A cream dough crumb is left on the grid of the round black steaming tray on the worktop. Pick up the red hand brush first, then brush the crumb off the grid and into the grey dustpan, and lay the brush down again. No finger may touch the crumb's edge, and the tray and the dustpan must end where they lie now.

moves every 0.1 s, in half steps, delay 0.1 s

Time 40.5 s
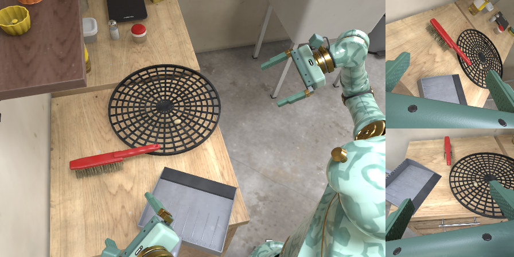C557 R557666395413547484475485595110e640703414 L470665303457554572565463566110e486681208

hold
R502494499e509490498 L502494499e504490495
R502482499e524470496 L502482499e508468486
R503466497e535450495 L503466497e514448481
R505454497e537436494 L503452497e516438482
R502444499e535426495 L503442497502500501500e512434487
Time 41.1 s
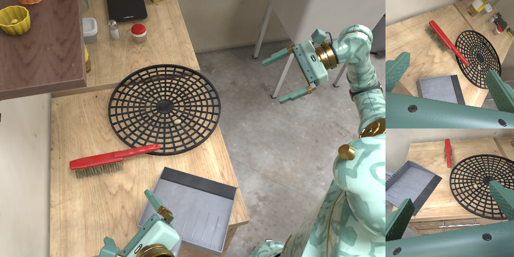C557 R557661394413547484475485595110e644697414 L470660303457554572565463566110e487675206

R501442498e530422498 L501440498e510436493
R500446500e526430497 L500446500e507444496
R500452500e522438494 L500452500e507448496
R500454500e521442493 L500454500e509448496
R500454500e518442495 L500454500e507448496
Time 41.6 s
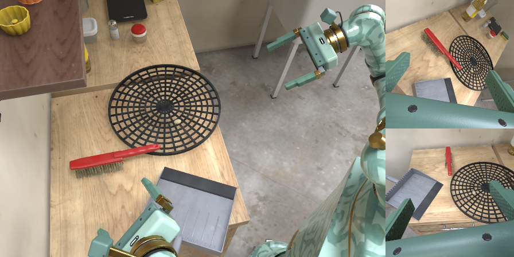C557 R557647394413547485475484595110e651677413 L471645303457554573565462566110e490658204

R500456500e518442495 L500456500e507450496
R500458500e518442495 L500458500e507452496
R500466500e517450492 L498466499e507456496
R499478502e515464492 L498478499e508464494
Re514480494 L498492499e507480496
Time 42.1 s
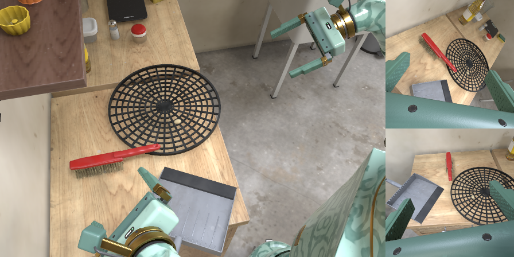C557 R557637394413547485475484595110e656662411 L470635303457554573565463566110e492646203

hold
hold
hold
L502496501500500500500
R495502496500500500460
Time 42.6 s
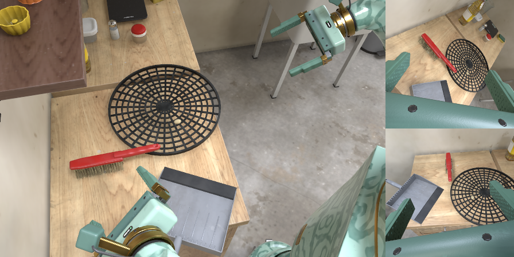C557 R557636395413547485475484595110e658659411 L470635303457554573565463566110e493644202

R479516494499500498460
R459530491497500497460
R441546488497502495488e481472515
R427556486497502495500e455488521
R421562484498502493500e428522521
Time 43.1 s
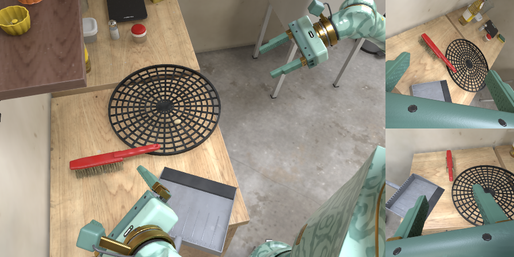C557 R547644393415550485475487596065e656655413 L470635303457554573565463566110e493643202

R417564483498502493500
R418562481498502493500
R416562481500502494500
R416564483500502494500
R417564483498502493500 L501500498
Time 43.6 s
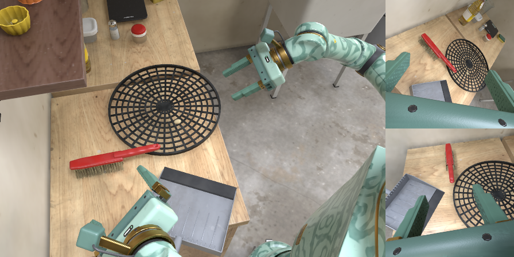C557 R525661388418555485476490596065e634664415 L470635303457554573565463566110e493643202

R417564483498502493500
R417562483498502493500
R418562481498502493500
R417562483497502495500
R417564483497502495500
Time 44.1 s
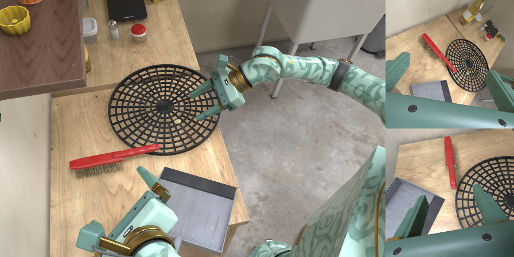C557 R503679384422560484476494597065e613674410 L470635303457554573565463566110e493644202

R419564484500502494500
R417564483500502494500
R417566483498504493500
R421570484498504493500
R433570487498502493500
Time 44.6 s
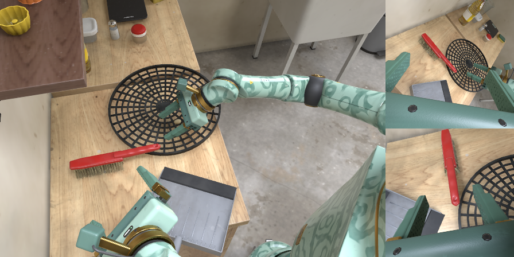C557 R481696379425565484478497597065e594679400 L470635303457554573565463566110e493643202

R449566490498502493500
R469552491498502493500
R487528494
hold
R500500500
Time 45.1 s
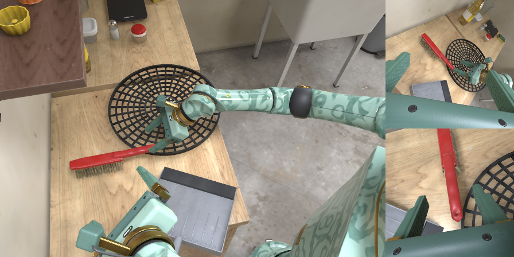C557 R472709377429568484478500598065e583681391 L470635303457554573565463566110e493644202

hold
hold
R488516499500500500485
R476534497
R468544495500502500500
R466546495
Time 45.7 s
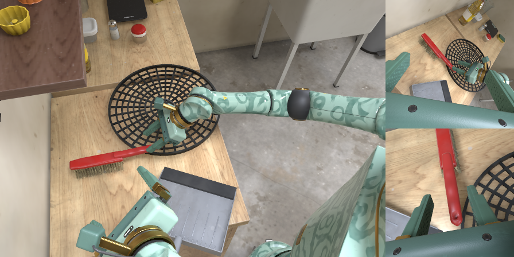C557 R469713377429568484478500598050e581681388 L470635303457554573565463566110e493644202

R466546495
R468544497
R471540498501502502500
R476534497
R486520498
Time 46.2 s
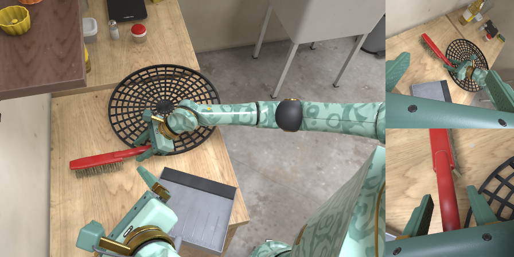C557 R461725375428568484479500598050e572681378 L470635303457554573565463566110e493643202

hold
hold
R502498501500500500460
R502500501500500500460
R500500500500500500460
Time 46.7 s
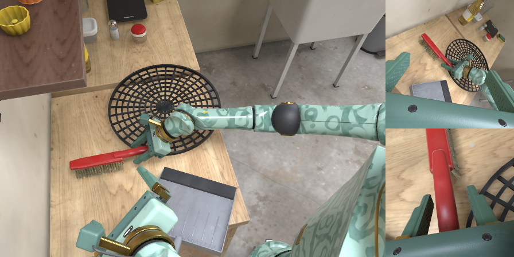C557 R459728375428568485479500598045e570680376 L470635303457554573565463566110e493644202

R500498500500500500478
hold
hold
hold
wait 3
R502498499
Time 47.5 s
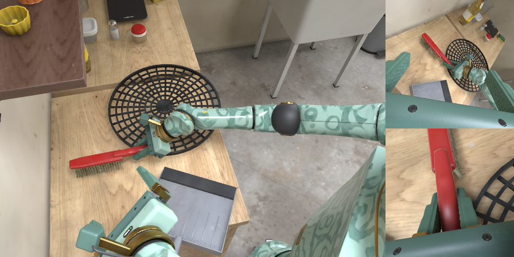C557 R459728375428568485479500598022e570680376 L470635303457554573565463566110e493644202

hold
hold
hold
R501474498
R504450501
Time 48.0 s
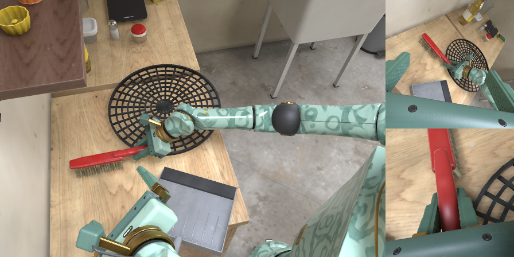C557 R459728375428568485479500598022e570680376 L470635303457554573565463566110e493644202

R517438515
R535446531501500502500e537506546
R556466553503498503500e558514554
R574486570505498504500e573518560
R582498579504498501500e581516558
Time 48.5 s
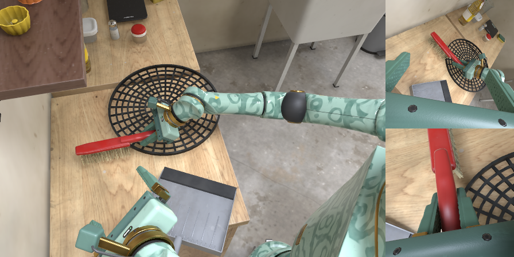C557 R467716383428568486479498598022e577680386 L470635303457554573565462566110e493643202

R583502581504500501500
R583502581506500502500
R582502579506500502500
R583500581506500502500
R585500582506500502500
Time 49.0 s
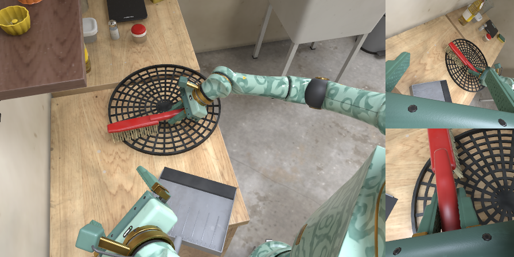C557 R489716405428569489478493597022e598682400 L470635303457554573565462566110e493644202

R583500581505498504500
R581500581505498504500
R580504578506500502500
R572508568506502502500
R553520542506500502500
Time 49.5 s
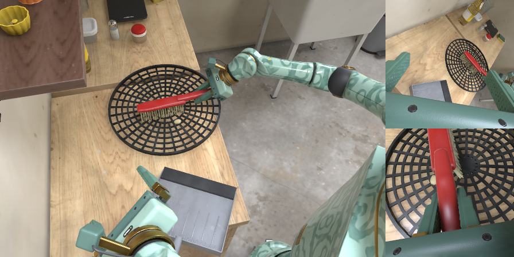C557 R511717427428569492477487596022e620678409 L470635303457554573565463566110e493644202

R535534516506500502500
R518542495506500502500
R508540479505500504500
R506526458e515524483
R508512442502498501500e520520487
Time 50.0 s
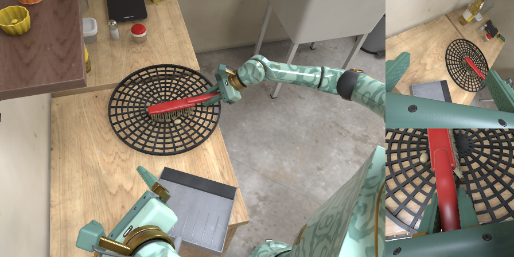C557 R516726427426567495477482596022e625681407 L470635303457554573565463566110e493644202

R509504432503496497500
R507502429501494498500
R507502431
R508502434
R510500436
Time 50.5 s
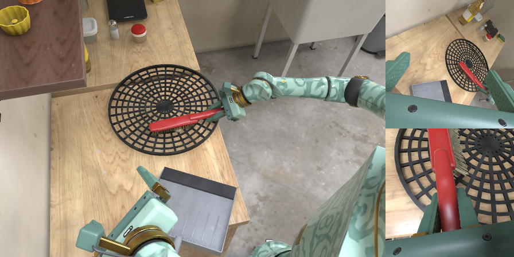C557 R518727410426567495476480595022e630685404 L470635303457554573565463566110e493644202

R510500443
R506500464
hold
hold
hold
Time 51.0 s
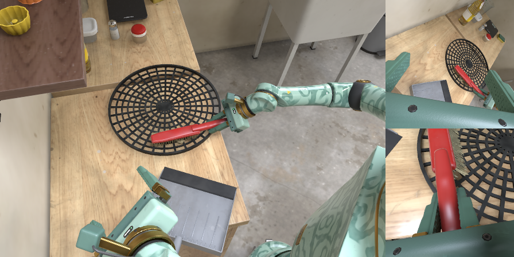C557 R520727401426567495476481595022e633687402 L470635303457554573565463566110e493644202

R507502475502498499500
R510500455
R510496463490498497500
R505488491477498494500
R502484501469500491500
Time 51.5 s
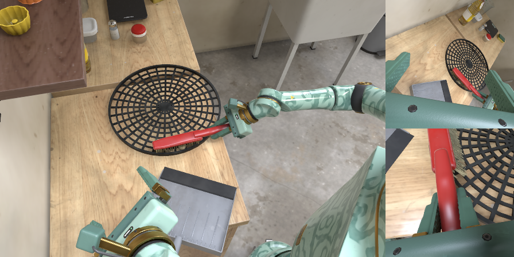C557 R521727395427567492475484596022e634689401 L470635303457554573565463566110e493644202

R502480494465500490500
R505482474466500495500
R510490457472502496500
R514494444476502497500
R515492446482500497500
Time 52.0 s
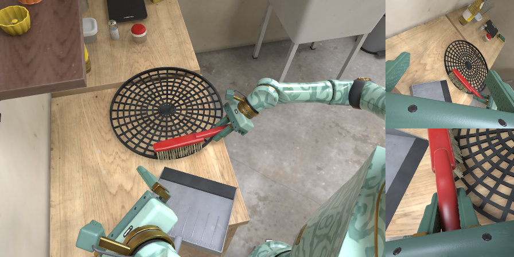C557 R523723389432568473476513596022e633686403 L470635303457554573565463566110e493644202

R506482479498498501500
R495474524513498506500
R484478566526500509500
R478488587532500511500
R478494585531500509500
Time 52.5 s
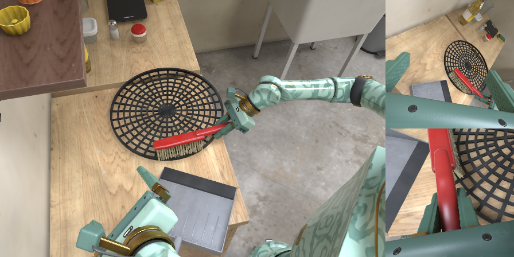C557 R522720392430568478475505597022e633685404 L470635303457554573565463566110e493644202

R483494568525500507500
R491494539515500506500
hold
hold
hold
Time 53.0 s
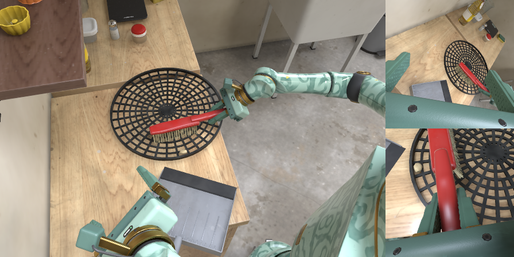C557 R519719404428568488474490596022e631682406 L470635303457554573565463566110e493644202

R506504508503494503500
R514510516507486504500
R519516520509484505500
R520522516511484505500
R518528501509490505500
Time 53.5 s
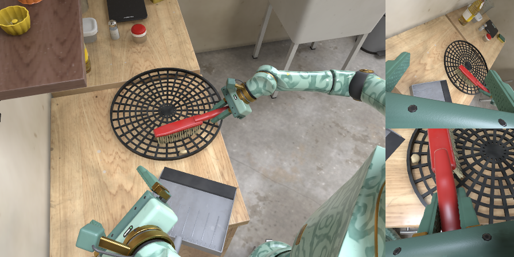C557 R521722407428568484465484593022e633681407 L470635303457554573565463566110e493644202

R515528483507496504500
R515518467
R515508463498498499500
R511504474
hold
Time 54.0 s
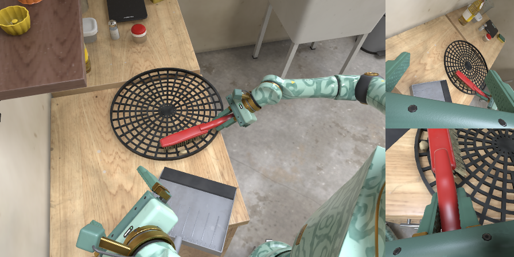C557 R525727402427567484462480591022e637683405 L470635303457554573565463566110e493644202

hold
hold
R511504474512500501500
R519504455519500505500
R513502468504498501500
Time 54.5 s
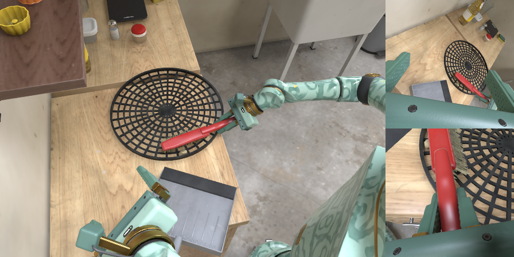C557 R527727398426566488463475590022e639683405 L470635303457554573565463566110e493644202

R502496499482498491500
R498488508469500485500
R502480499469500485500
R505482491470500488500
R502490492470500489500
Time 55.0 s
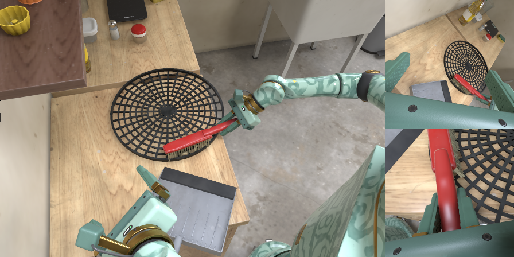C557 R528725396432569475461495592022e638681406 L470635303457554573565463566110e493644202

R500500500468500489500
R499502504470500489500
R505492489468502489500
R514478466472502490500
R519474455487500496500
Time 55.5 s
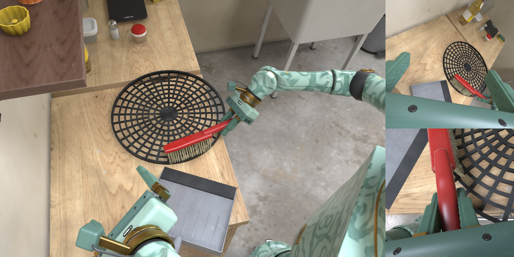C557 R529724394439567456463525589022e634681407 L470635303457554573565463566110e493644202

R518476459503498505500
R504482495516498511500
R486488536525500513500
R475492561531500515500
R473494567531500515500
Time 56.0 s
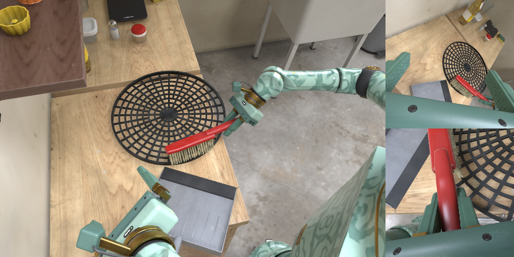C557 R529720393436568463462514591022e637679408 L470635303457554573565463566110e493644202

R475494559527500514500
R481494547522500510500
R489494526512500508500
hold
R500498500501500502500
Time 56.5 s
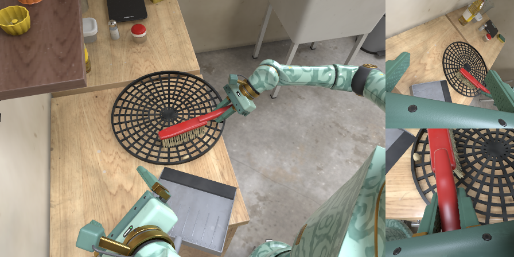C557 R524719405431568476461493592022e634678409 L470635303457554573565463566110e493644202

hold
hold
R514518466510500507500
R524534436522500510500
R527538427526500511500
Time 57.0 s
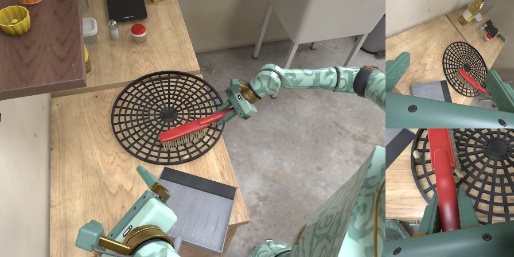C557 R526722402429568481462487592022e636679408 L470635303457554573565463566110e493644202

R521526441522498510500
R512512464505496505500
R509498482490498499500
R507484490479500492500
R506474485474500491500
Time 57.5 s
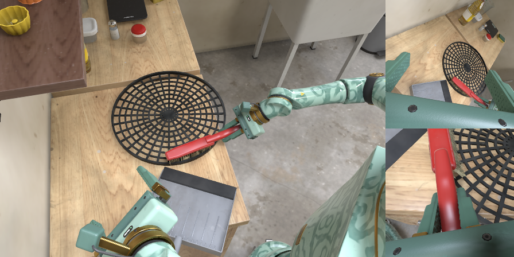C557 R530726391427567485462479590022e642682404 L470635303457554573565463566110e493644202

R506476487472500490500
R505484489474500491500
R505492489479500492500
R507494481483500495500
R515494461481500495500
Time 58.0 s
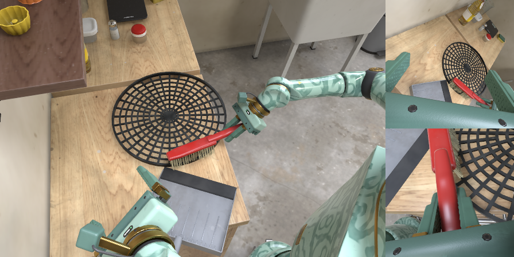C557 R531722388433568471462502592022e640679407 L470635303457554573565463566110e493644202

R523492448479500492500e508508492
R511486476490500497500
R491480518505500504500
R479486552514500508500
R474494563518500509500
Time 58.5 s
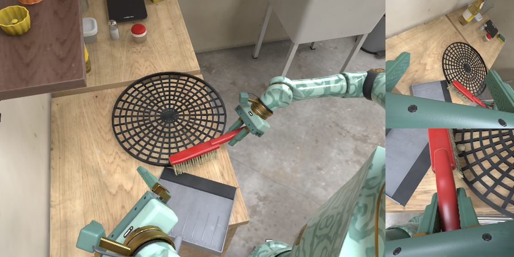C557 R532719386435568467462507592022e640679407 L470635303457554573565463566110e493644202

R478496556516500509500
R481496545514500508500
R491496524
R498496508
hold
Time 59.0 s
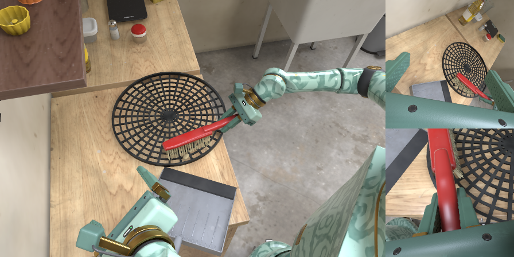C557 R528719396432569474461497592022e638679408 L470635303457554573565463566110e493644202

hold
R516500482
R533500464498500501500
R551500446496498501500
R556504441494498500500
R547514451
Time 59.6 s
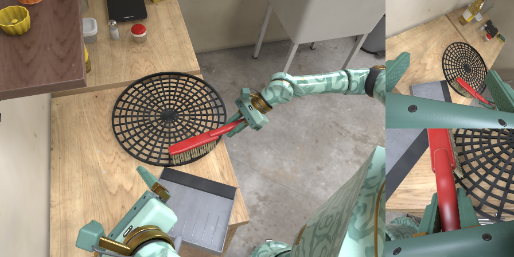C557 R534719389432568473461498592022e644677407 L470635303457554573565463566110e493644202

R530524469
R510528493
R497526510
R490516522
R487504532
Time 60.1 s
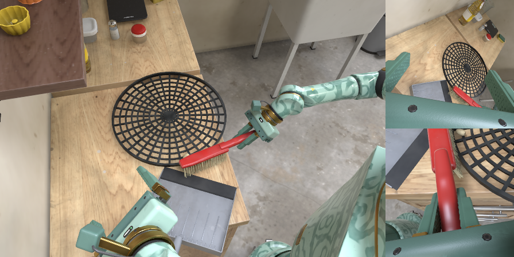C557 R540726384433568472461500592022e649678405 L470635303457554573565463566110e493644202

R485498537
R485498539
R485498537499502502500
R486498536
R489490524
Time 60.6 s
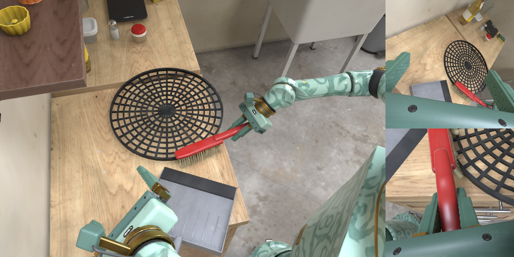C557 R537727393433568471461500592022e645678407 L470635303457554573565463566110e493644202

R494480513
R491468510503504503500
R479464515505506504500
R455476533509508505500
R434492550512510508500
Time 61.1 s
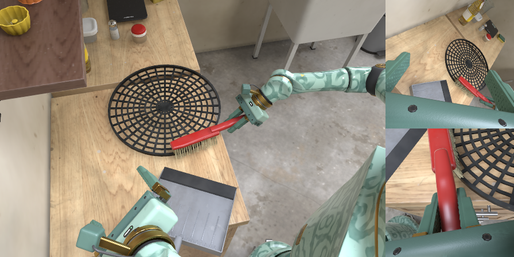C557 R533721398432569475463498593022e643677408 L470635303457554573565463566110e493644202

R434500552514510508500
R444500543514510508500
R470498525
hold
hold
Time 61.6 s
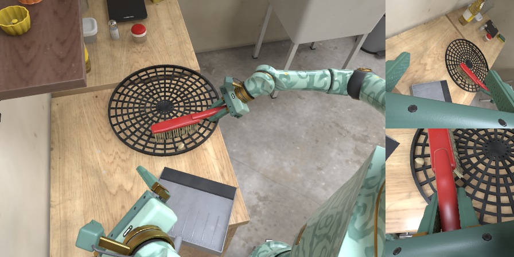C557 R519721408428568487471486595022e631681407 L470635303457554573565463566110e493644202

hold
R505508491503498503500
R507520481507496504500
R511530470513498504500
R513530462515498504500
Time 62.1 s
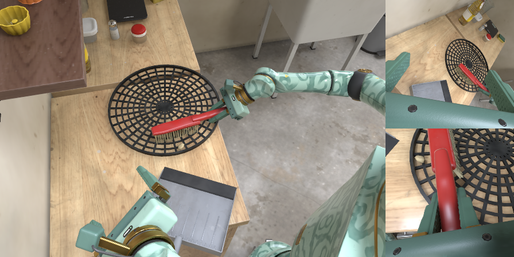C557 R520723407427567488470483594022e632681407 L470635303457554573565463566110e493644202

R516520450515498506500
R516508449511500505500
R512504466508500500500
R503500488497498497500
R501494504464498488500e483492510
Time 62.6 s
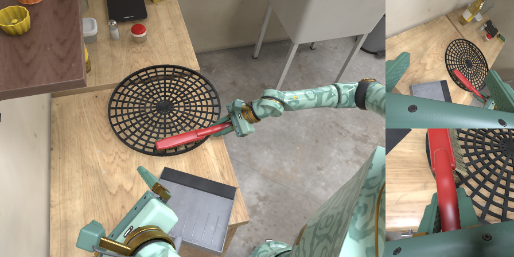C557 R523727397424565497471471591022e637686402 L470635303457554573565463566110e493644202

R500484508432500477500e467488514
R509466476412500471500e468488512
R525446418406500472500e484496504
R528446408433500481500e503504497
R515472452482500497500
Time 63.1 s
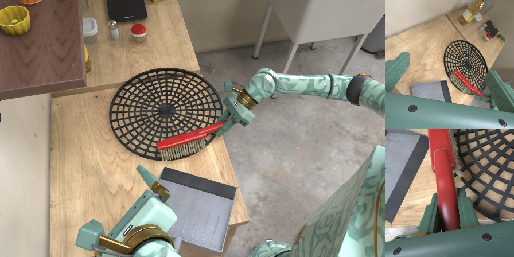C557 R525721390438565456470532590022e632684405 L470635303457554573565463566110e493643202

R499494504518502509500
R490502535528500512500
R487502548528500510500
R482500555530500511500
R482498555530500512500
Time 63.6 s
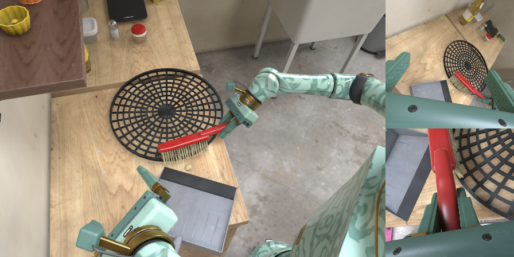C557 R525719392436567463470523593022e632683406 L470635303457554573565463566110e493644202

R482498557530500512500
R484500551528500510500
R486498544524500509500
R491496531516500509500
hold
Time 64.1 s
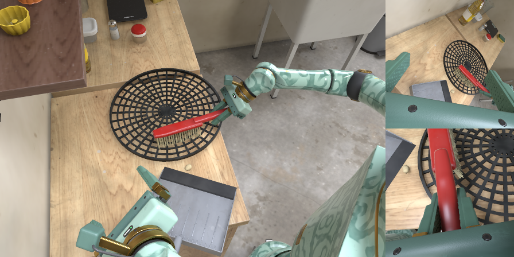C557 R521719404431569478469499595022e631681407 L470635303457554573565463566110e493644202

R501498502501500502500
R501498498
hold
R508498488
R521498470498500501500
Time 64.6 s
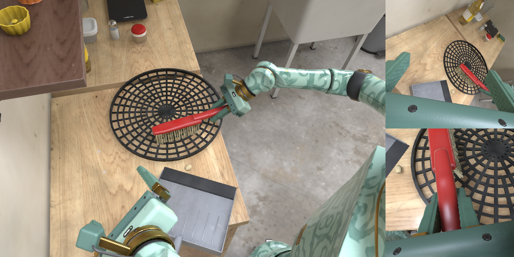C557 R520719406430568480469495595022e631681407 L470635303457554573565463566110e493644202

R535500450496500501500
R546500432492498498500
R552502427492498498500
R548502432492498500500
R535510448492498500500
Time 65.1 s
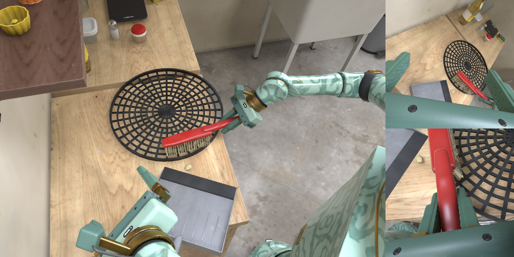C557 R529720393431569478469499595022e640681406 L470635303457554573565463566110e493644202

R518520472490498497500
R506528493492500498500
R498526506
R495516517
R492506529503500503500
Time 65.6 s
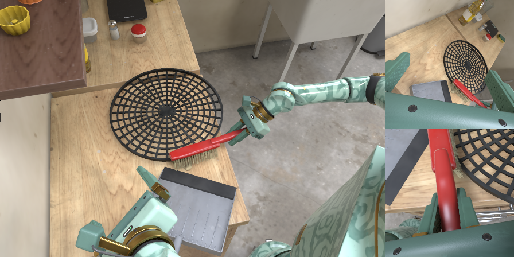C557 R534725387432569474468505595022e644682404 L470635303457554573565463566110e493644202

R493502525505502504500
R499500504503506503500
R507500475501510502500
R516500449499512502500
R521500433498512501500
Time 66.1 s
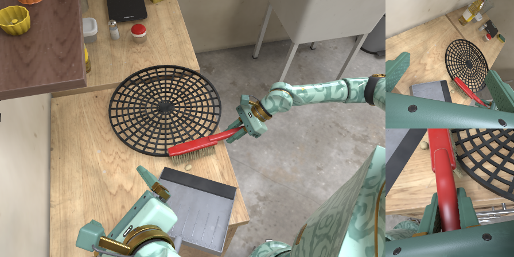C557 R533727389431569478472502596022e644683403 L470635303457554573565463566110e493644202

R520500429497508503500
R517500430496500505500
R516502428496492507500
R515500425496486505500
R513496425500486500500
